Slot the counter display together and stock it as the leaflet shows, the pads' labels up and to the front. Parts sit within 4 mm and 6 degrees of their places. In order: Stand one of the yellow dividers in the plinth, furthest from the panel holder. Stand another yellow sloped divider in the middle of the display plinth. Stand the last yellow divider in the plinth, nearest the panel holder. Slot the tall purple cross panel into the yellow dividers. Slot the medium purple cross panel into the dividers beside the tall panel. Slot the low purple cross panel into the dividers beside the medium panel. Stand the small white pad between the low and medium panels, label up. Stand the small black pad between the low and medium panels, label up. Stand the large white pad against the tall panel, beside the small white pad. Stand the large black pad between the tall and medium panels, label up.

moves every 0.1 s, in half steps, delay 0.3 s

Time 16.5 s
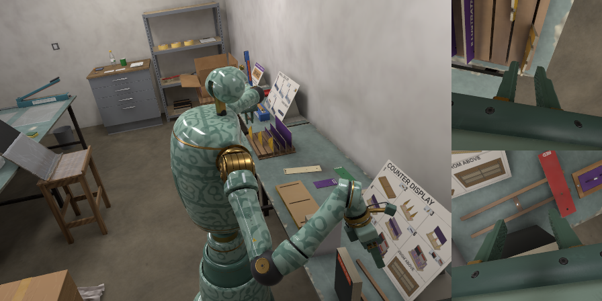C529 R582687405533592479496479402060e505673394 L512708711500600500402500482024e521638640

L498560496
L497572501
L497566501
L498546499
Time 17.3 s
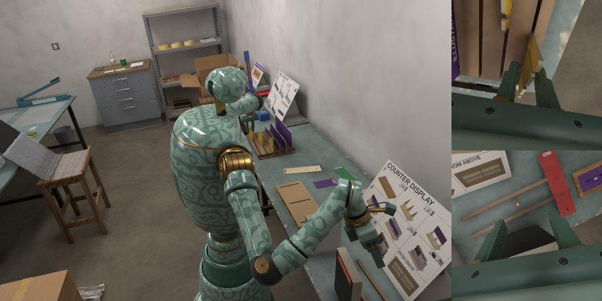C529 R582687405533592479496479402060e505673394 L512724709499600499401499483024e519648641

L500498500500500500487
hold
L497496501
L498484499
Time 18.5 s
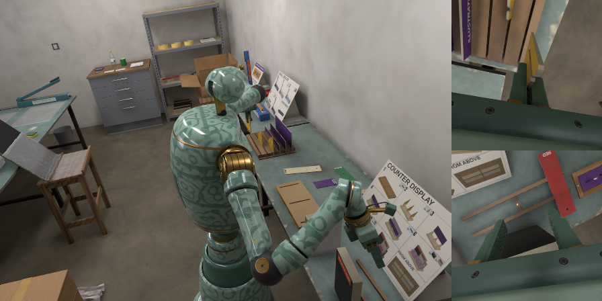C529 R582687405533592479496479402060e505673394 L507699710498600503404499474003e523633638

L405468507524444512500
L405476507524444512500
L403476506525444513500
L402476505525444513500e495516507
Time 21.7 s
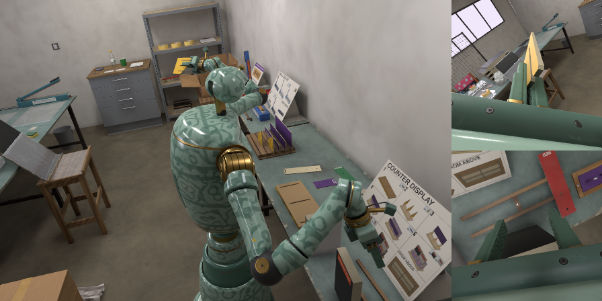C529 R582687405533592479496479402060e505673394 L427596694417497556540566563003e524640637

L564430474557524495500
L570434473556528493500
L574438474553532490500
L580444475549536493500
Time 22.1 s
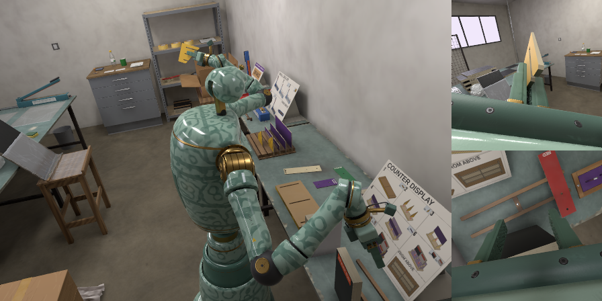C529 R582687405533592479496479402060e505673394 L438580688423476559551533580003e530640631

L585448476546540493500
L590452475545544495500
L588458476539542496500
L556474483524526497500
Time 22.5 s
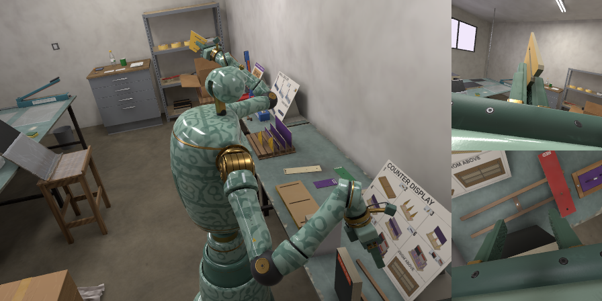C529 R582687405533592479496479402060e505673394 L454568682436457564571500571003e535641624

L522490493508510498500
L500498500503502499500
hold
L497500501
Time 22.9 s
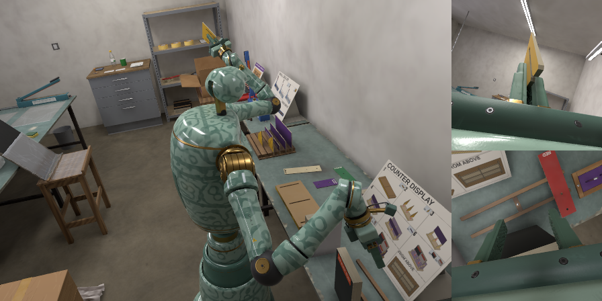C529 R582688405533592479496479402060e505673394 L469560678450444566585483550003e538646618

hold
hold
L497498501
L497498501
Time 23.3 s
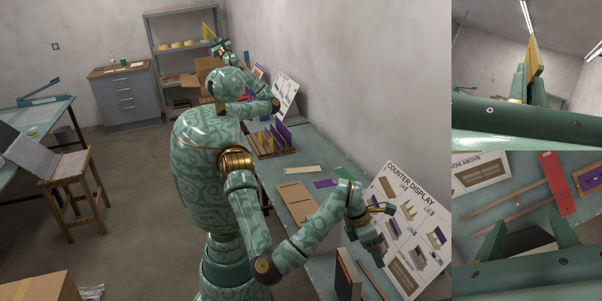C529 R582687405533592479496479402060e505673394 L469561678450444566585483550003e538646618

hold
hold
L541486487514520497500
L583474472526542494500
L607472465530554492500
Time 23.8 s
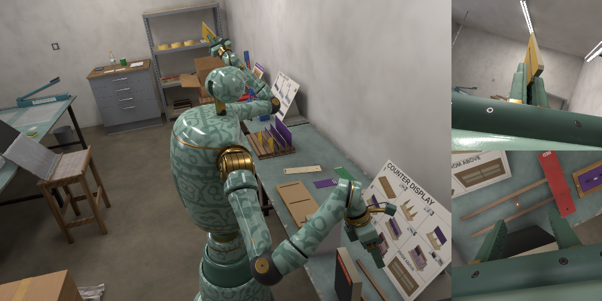C529 R582687405533592479496479402060e505673394 L469560678450444566585483550003e538646618

L610476464527556492500
L612482465523558492500
L610488464519560494500
L612492461515560496500
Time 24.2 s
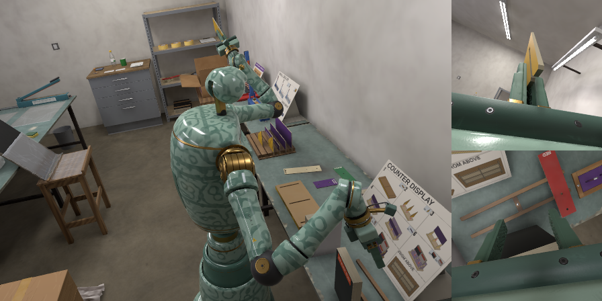C529 R582688404533592479496479402060e505673394 L489555671470433568595472514003e541651610

L617498457511562498500
L617504454507562497500
L616508449506562499500
L618512443502562501500
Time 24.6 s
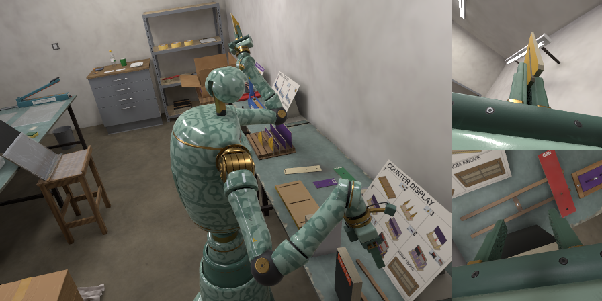C529 R582687405533592479496479402060e505673394 L513554663497426567590468470003e543655599

L615518439498562503500
L614522433492562504500e499518441
L615526429491562506500e491532467
L613532425487562508500e484544491
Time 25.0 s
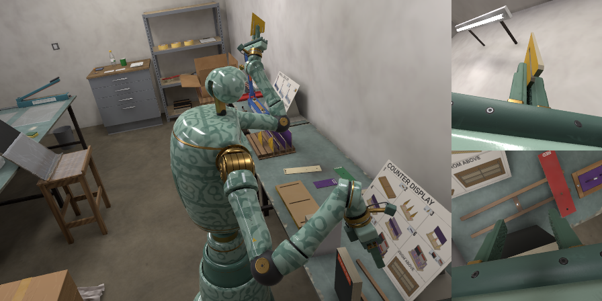C529 R582687405533592479496479402060e505673394 L534556653522425563572469438003e544659589

L611538421486562510500e481544499
L605542415485560514500e483540503
L603546408484558516500e484536501
L597550402484556520500e484534509
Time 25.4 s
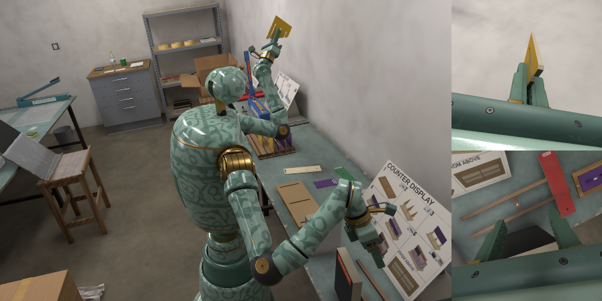C529 R582687405533592479496479402060e505673394 L557562637550431552540465415003e543665581

L588554401482554522500e484528509
L580558395483552525500e485524504
L572560392482548526500e489520502
L566564387482546529500e491518503
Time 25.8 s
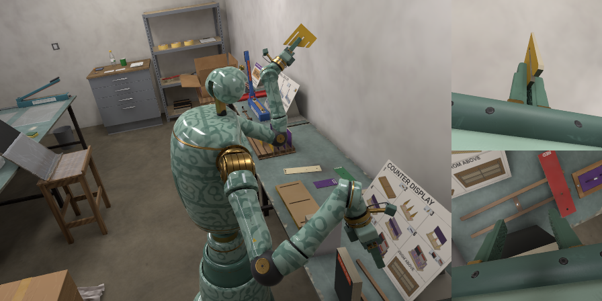C529 R582688405533592479496479402060e505673394 L578572617576444534508457410003e539672580

L559568387483544532500e491514492
L551570384484542533500e492510490
L543572382486540534500e495508497
L536576381489538536500e497506498
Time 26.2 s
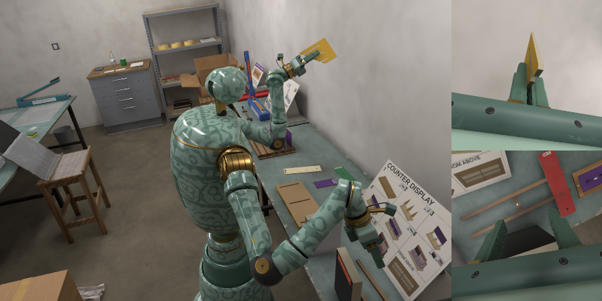C529 R582688405533592479496479402060e505673394 L593585595592463511488445417003e537677580

L529578381490536539500e498504499
L519580382491534540500e499500502
L508584384495532543500e499500502
L497588386499530543500e501498491
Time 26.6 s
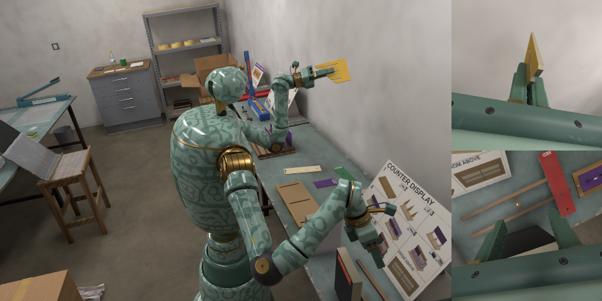C529 R582688405533592479496479402060e505673394 L601600570598487487481433428003e535679578

L490590388502528546500e503496492
L481592390504526547500e506492492
L472592393509524547500e506490492
L464592397511522547500e509486494
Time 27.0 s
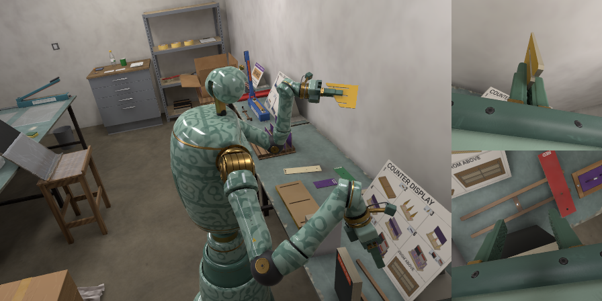C529 R582688405533592479496479402060e505673394 L602618546593515466487426434003e535680577

L458594403516522547500e512482494
L449600409522520549500e516474501
L440602417528520551500e524460512
L435600436533516550500e526450511
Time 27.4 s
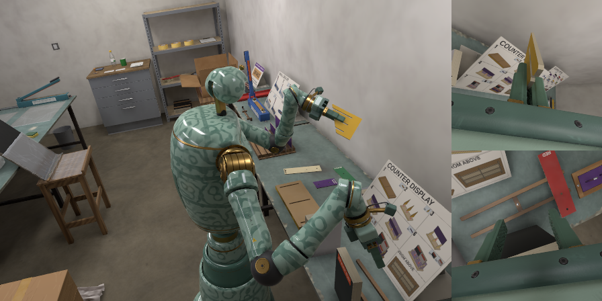C529 R582687405533592479496479402060e505673394 L596638523576546454501428430003e536678575

L429600451539514549500e531438514
L428592467545510544500e533422516
L426594480549508541500e531416507
L429602490546508539500e522430496
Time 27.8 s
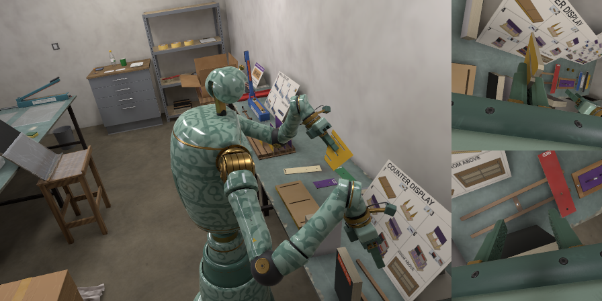C529 R582687405533592479496479402060e505673394 L584659507549577460514447416003e540671576

L436614494541506536500e508470479
L450622495532506527500e493516468
L462626495524504519500e481554467
L478620497514502512500e472572478
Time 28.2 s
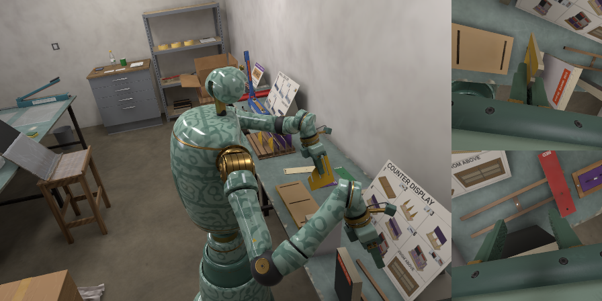C529 R582688404533592479496479402060e505673394 L569680503523596487519482404003e545656577

L488608499e468574487
L496580499502500501500e472558495
L499550502
L500522500
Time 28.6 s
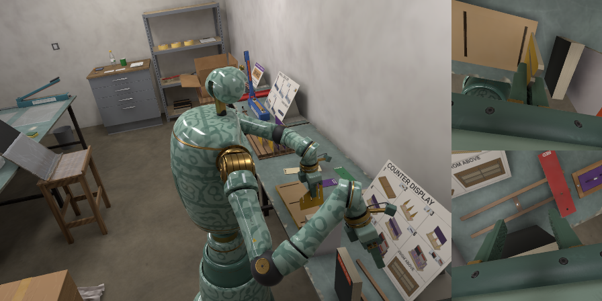C529 R582687404533592479496479402060e505673394 L563706502510599502518500402003e542665571

L502506501
hold
hold
hold
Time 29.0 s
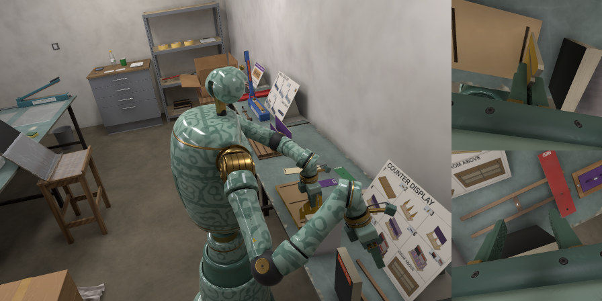C529 R582688405533592479496479402060e505673394 L562715502510599502518500402003e538673570

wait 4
L501500503
L501506503501500498500
L501510506
L499510504501500498500
L499510504501500498500
L501510503
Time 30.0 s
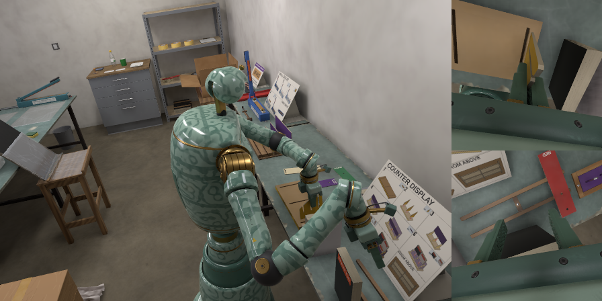C529 R582687405533592479496479402060e505673394 L563716503510599502518500402003e538674570

L502510504501500498500
L501510506
L501510503501500498500
L500510500
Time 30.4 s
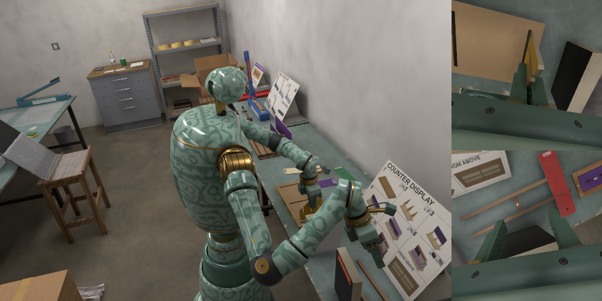C529 R582688405533592479496479402060e505673394 L563718504511599503518501402003e537675571

L498512499
L497510501
L494506501
hold
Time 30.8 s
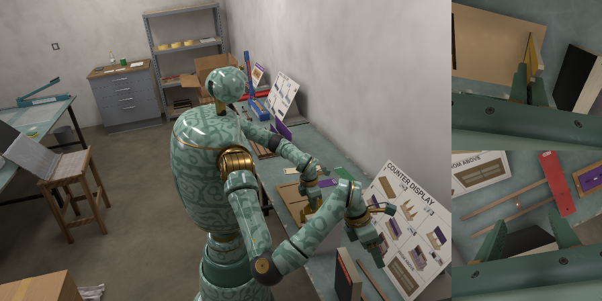C529 R582687405533592479496479402060e505673394 L563720504512599504518502402003e536676571

L497502501498500506500
L502504501498500510500
L504506501498500513500
L504506501498500513500
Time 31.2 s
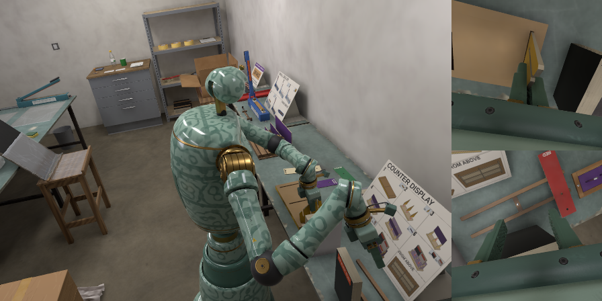C529 R582687405533592479496479402060e505673394 L563722504512599504518501402003e536677571

L504506501499500509500
L504508501
L502508501
L500508500
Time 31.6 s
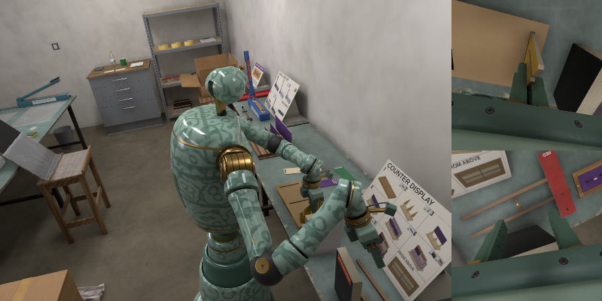C529 R582688405533592479496479402060e505673394 L564723504503600502518501402003e536677570

hold
L499502502
hold
hold
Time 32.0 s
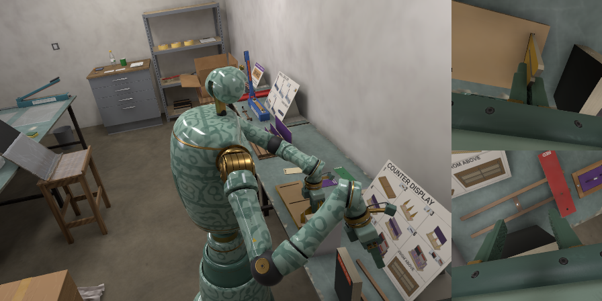C529 R582687405533592479496479402060e505673394 L564725504502600502518502402003e535678570

L500500500500500500516
hold
hold
hold
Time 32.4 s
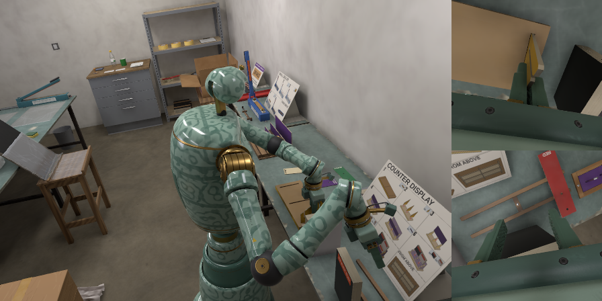C529 R582687405533592479496479402060e505673394 L564725505502600502518501402003e535678570

hold
L500488500
L499472502
L499440502
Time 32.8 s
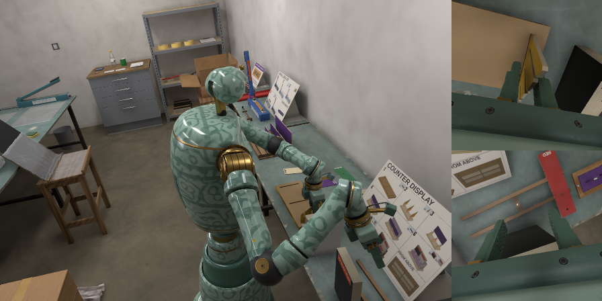C529 R582688405533592479496479402060e505673394 L564725505502600502518501402019e535678570

L499410502e528450505
L502386511e537430513
L506376523501502496500e539416527
L513382551500506490500e534416553
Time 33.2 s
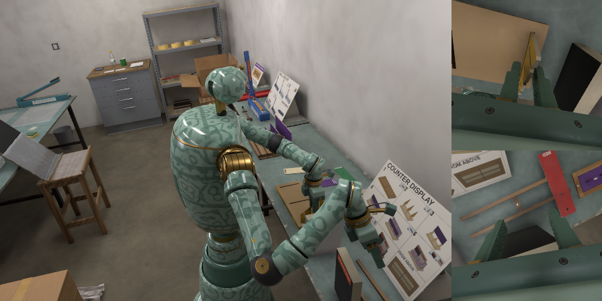C529 R582688405533592479496479402060e505673394 L564720505503600502518501402019e537675571

L519400579499510487503e523432579
L525426605498512482500e507460602
L531456621499512477500e491492615
L533480628499512477500e473520615
